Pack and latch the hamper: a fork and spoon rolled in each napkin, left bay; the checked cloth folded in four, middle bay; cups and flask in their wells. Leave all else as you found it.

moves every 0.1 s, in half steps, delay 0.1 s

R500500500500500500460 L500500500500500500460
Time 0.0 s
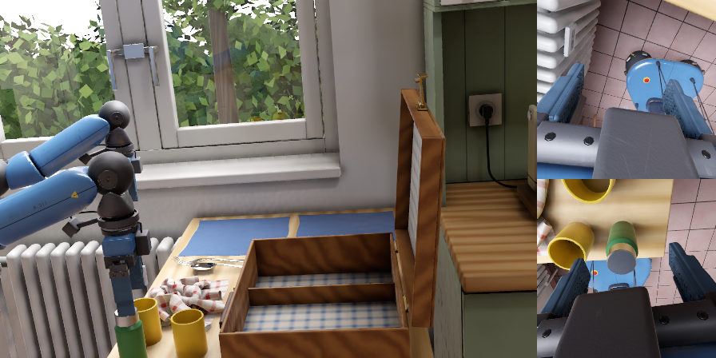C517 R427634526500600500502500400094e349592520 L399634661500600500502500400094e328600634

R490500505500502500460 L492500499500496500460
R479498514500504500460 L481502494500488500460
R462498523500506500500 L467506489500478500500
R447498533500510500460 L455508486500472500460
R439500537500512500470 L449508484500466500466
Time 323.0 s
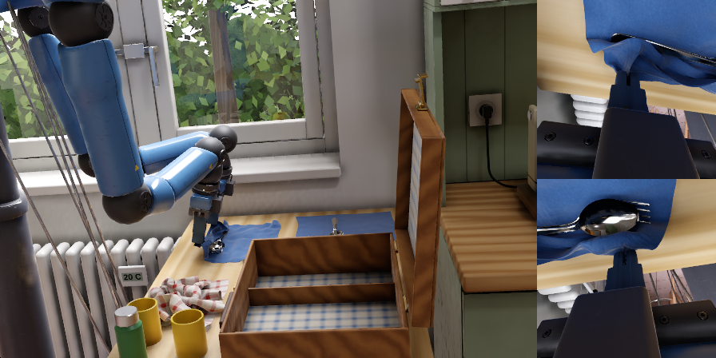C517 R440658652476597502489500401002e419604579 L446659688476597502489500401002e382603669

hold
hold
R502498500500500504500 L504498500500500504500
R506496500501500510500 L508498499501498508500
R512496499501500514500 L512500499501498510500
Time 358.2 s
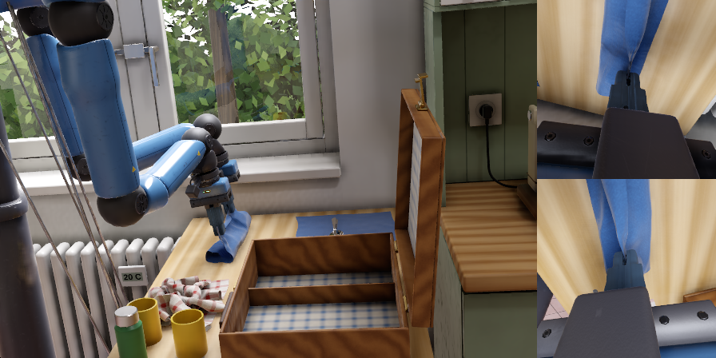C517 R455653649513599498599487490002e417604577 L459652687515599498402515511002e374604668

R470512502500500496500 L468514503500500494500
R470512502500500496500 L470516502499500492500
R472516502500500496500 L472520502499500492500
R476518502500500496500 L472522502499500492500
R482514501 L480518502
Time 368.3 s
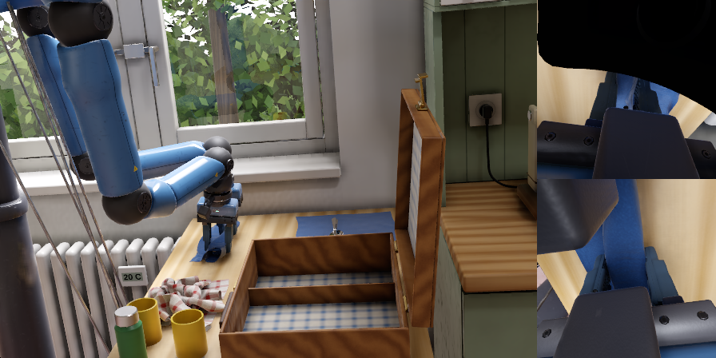C517 R452665653488599510599513489042e419604578 L457666683501600509401500511023e377604667

L498502500500500500506
L498500500500500500506
L500500500500500500506
L500502500500500500506
L500502500500500500506
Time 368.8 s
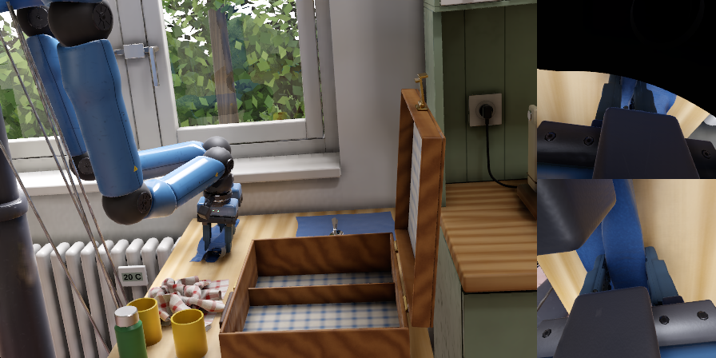C517 R452665653488599510599513489042e419604578 L457666683501600509401500511015e377604667

hold
L500502500500500500506
R500500500
hold
hold
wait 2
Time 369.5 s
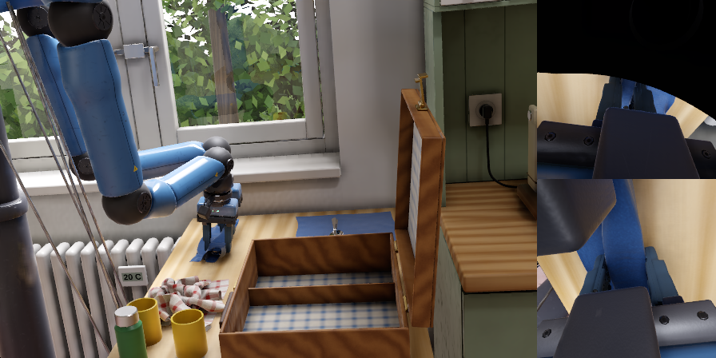C517 R452665653488599510599513489042e419604578 L457666683501600509401500511015e377604667

hold
hold
hold
R500494500 L502496502
R500488500 L502488502
R502480500 L502480500
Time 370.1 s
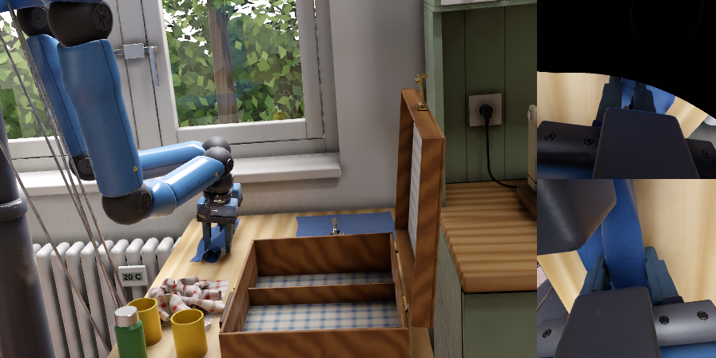C517 R452664653488599510599513489042e419604578 L457665683501600509401500511015e377604667

R502476500 L502476500
R504472500 L504474500500500502506
R504472500 L504472502
R506472501 L506472501
R508474501 L510474501
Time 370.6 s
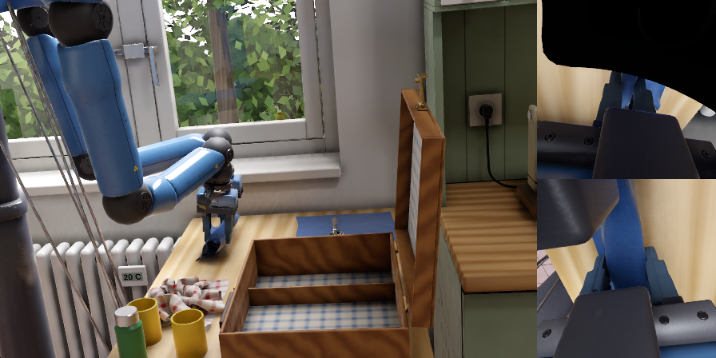C517 R453658653488599510599513489042e419604579 L458659683501600509401500511014e378604667

R510474501498502500500 L512476501500502500500
R510478501 L512476501
R506482500 L508482499500502500500
R504488500 L506488500
R502494500
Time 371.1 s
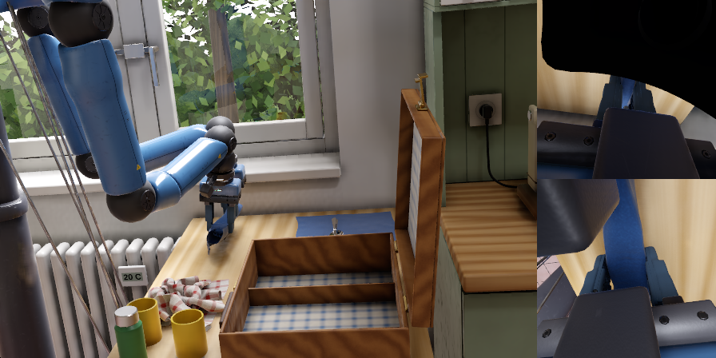C517 R455652654488599510598513488042e420604580 L460653684501600508401500512014e381603668

hold
L500500500
hold
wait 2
R506490500502502498500 L506490500500502500500
R512482501502504498500 L514482501500504500500
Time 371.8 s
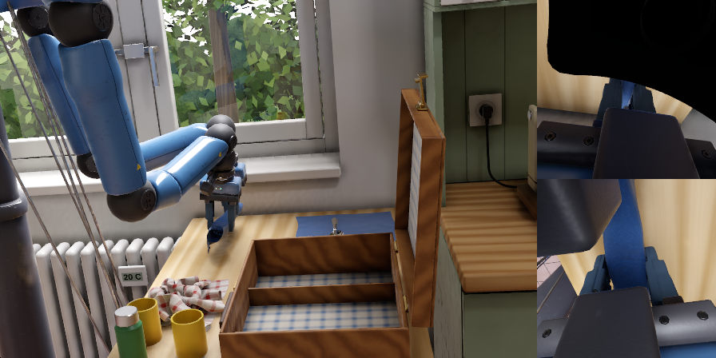C517 R456651654489599510598513488042e421604581 L461652684501600508401500513014e382603668

R516474501500506500500 L524472500500506500500
R522466502500508500500 L530466501500508500500
R524464502500510500500 L534464501500510500500
R524466502500510500500 L536466499500510500500
R526466502500512500500 L536466499502510500500
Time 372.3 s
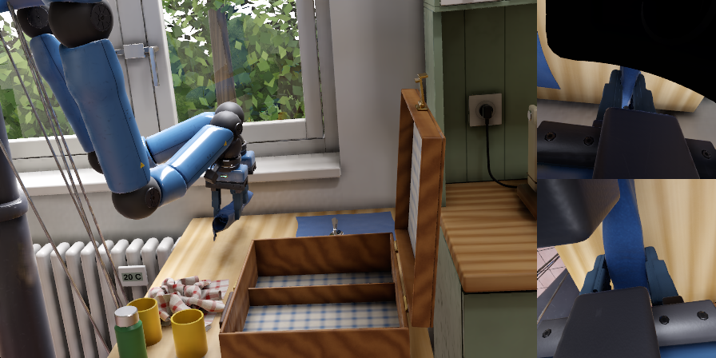C517 R461643654490599512597512481042e423603583 L469644684502600508402500520014e389601669

R526468502500512500500 L538468499502512500500
R526470502500512500500 L538470499500514500500
R526470504500514500500 L540470499500514500500
R526472504500516500500 L542472498500514500500
R528472504500516500500 L542474498500514500500
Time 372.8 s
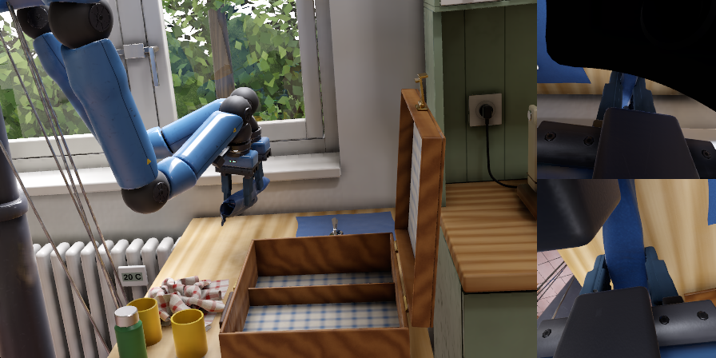C517 R468635655491599513594513469042e427602587 L480635683503600509405500531014e400598670

R528474504500516502500 L542474498500516500500
R526478504500516502496 L540476497500516500506
R518484502500512500496 L530482498500512498506
R508492501 L514492499500506498506
R500498500500500500496 L502498500
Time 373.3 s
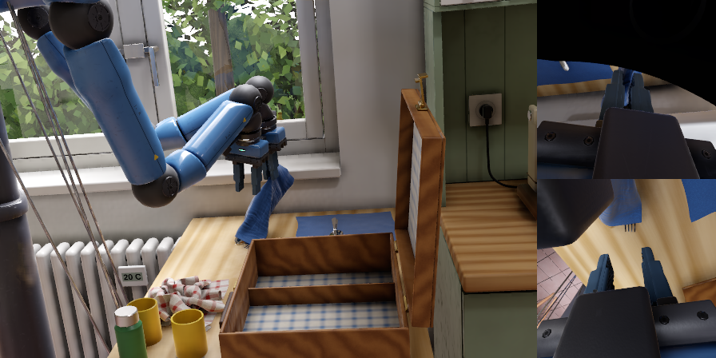C517 R475629656492599514589514457034e432600591 L490630683504600508410500543010e410593670

R498500500 L498498500500500500506
R498500500500500500496 L498498500500500500506
R500500500 L500500500500500500506
R500500500500500500496 L500500500500500500506
hold
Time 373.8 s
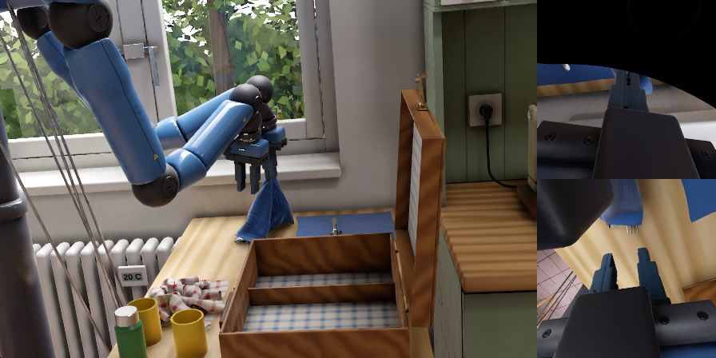C517 R475629656492599514589514457023e432600591 L489630683504600508410500543002e410592670

R500500500500500500496
hold
R500498500500500500496
hold
R500500500500500500496
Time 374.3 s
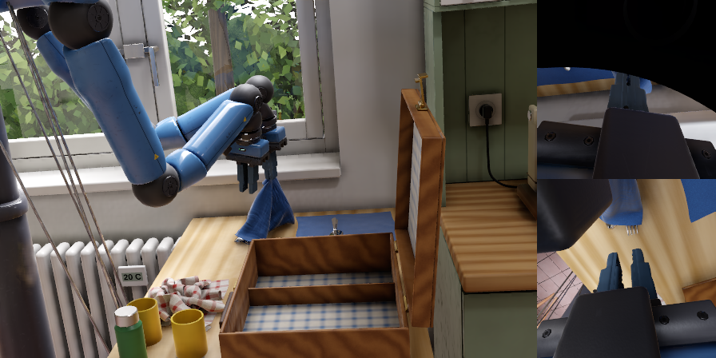C517 R475629656492599514589514457015e432600591 L489630683504600508410500543002e410592670

hold
R498500498500500500497
hold
R500498500500500500497
hold
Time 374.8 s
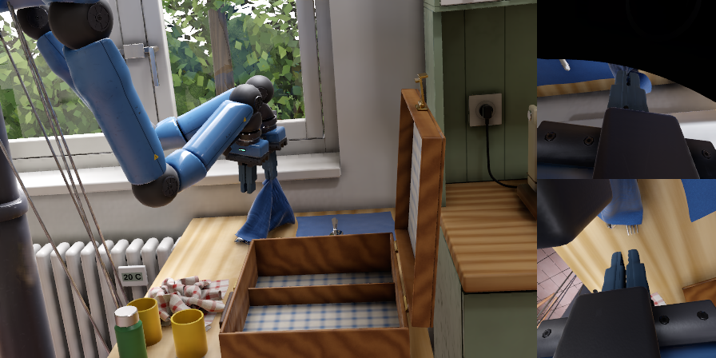C517 R475629656492599514589514457000e432600591 L489630683504600508410500543002e410592670

hold
hold
hold
hold
R498500500
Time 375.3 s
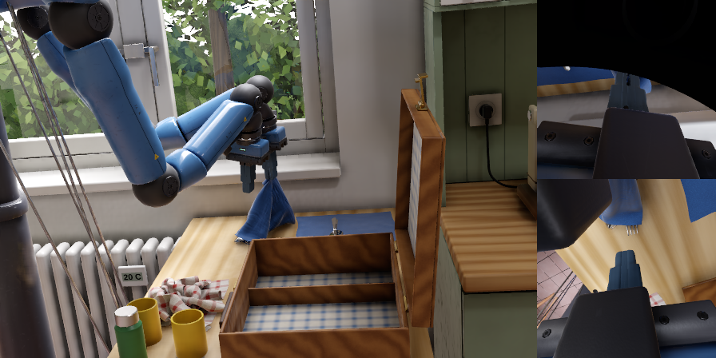C517 R475629656491599514589514457000e432600591 L489630683504600508410500543002e410592670

hold
hold
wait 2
R498500494500500498536 L500492498500500498490
R495502488500498496500 L502486498500500494500
R493504483500496494500 L502480496499500492500
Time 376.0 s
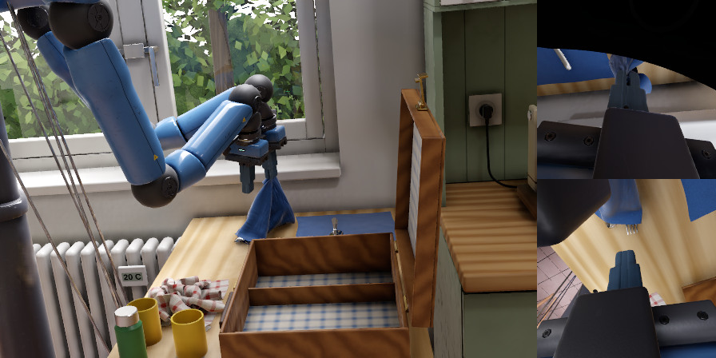C517 R475629655492599514590513457000e431600590 L490629683505600508410502543002e410592670

R490504479499496492500 L500474496497500490500
R490506477499498492500 L501470494497500488500
R490506477497498492500 L504470496499500488500
R490506477497496492500 L504470496499500488500
R492506477499496492500 L504472496497500488500
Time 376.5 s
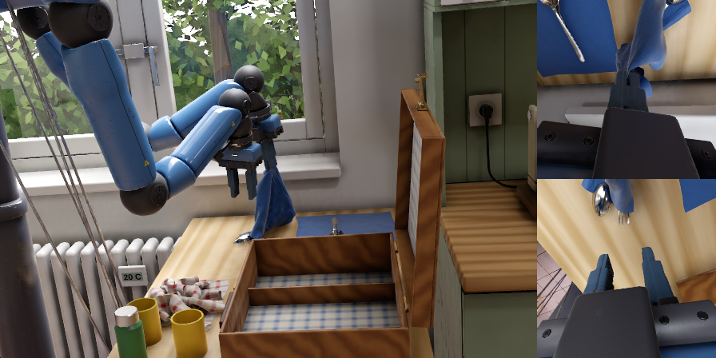C517 R472631649499599513591506460036e427602585 L490622682516599506411511543002e408594670

R492506477499496492500 L502472496497502488500
R490506475497496492500 L502470496499502488500
R490504477497498492500 L502470496499500486500
R490504479497498492500 L503472494497500488500
R493504483500496494500 L502478496497500492500
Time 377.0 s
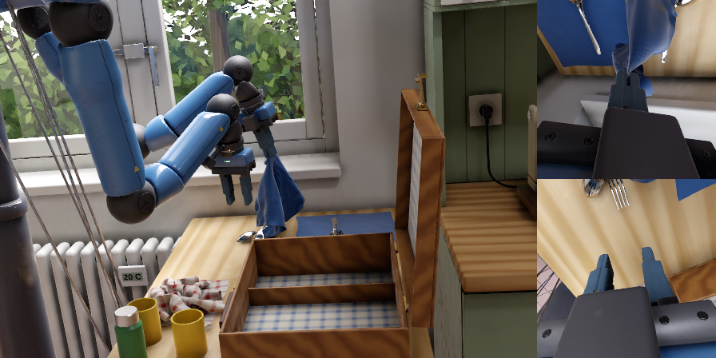C517 R470632643506599511593498463036e421604579 L491614680527596504413523544002e405595670

R495504488500498496500 L502484498500500494500
R498502494
hold
hold
hold
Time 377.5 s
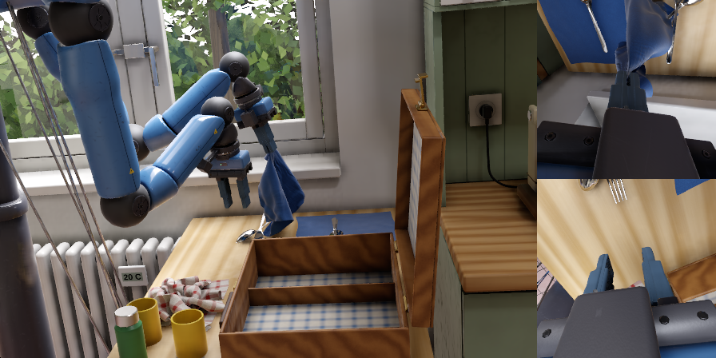C517 R469633641508599511593496464036e418604575 L491611680530595504414526544002e405595670

hold
hold
hold
hold
hold
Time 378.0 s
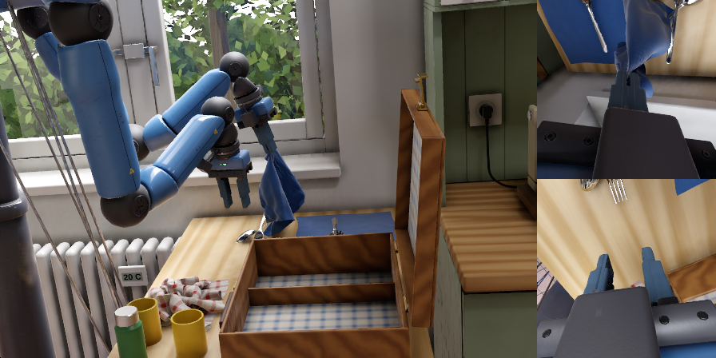C517 R469633641508599511593496464036e418604576 L491611680530595504414526544002e405595670

hold
hold
hold
hold
hold
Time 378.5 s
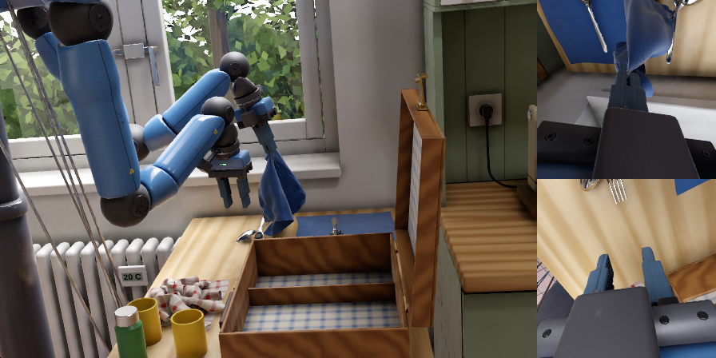C517 R469633641508599511593496464036e418604576 L491611680530595504414526544002e405595670

hold
hold
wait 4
L502492504500500498500
L507486507500500496500
L511480509501500494500
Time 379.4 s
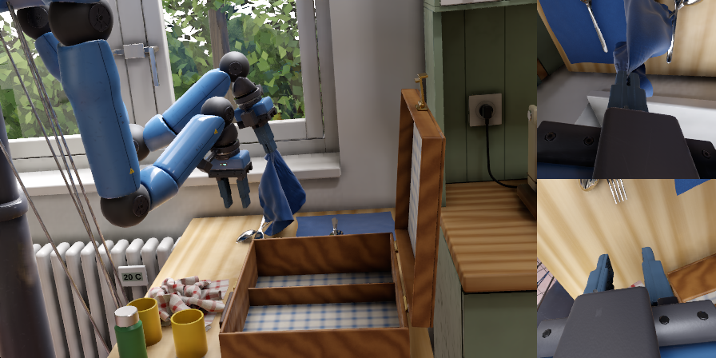C517 R469633641508599511593496464036e418604576 L492611680531595504414526544002e405595670

L513476511501498494500
L515474515501498494500
L515474515501500494500
L515476515502500496500
L515476517502498496500
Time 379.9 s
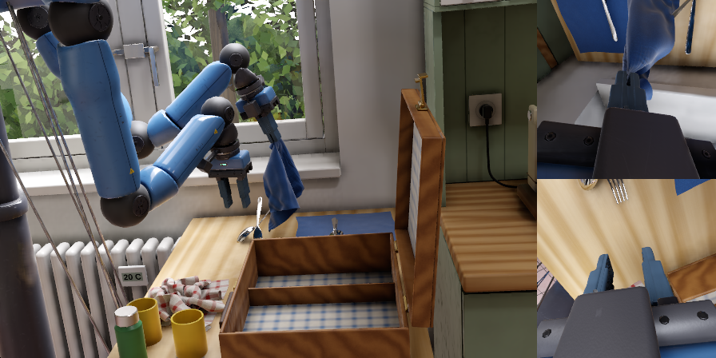C517 R469633641508599511593496464036e418604576 L495605684536593505415530543002e408594672

L516476519
L516478519502500500500
L518480519502500500500
L518482519
L518480521502500500500
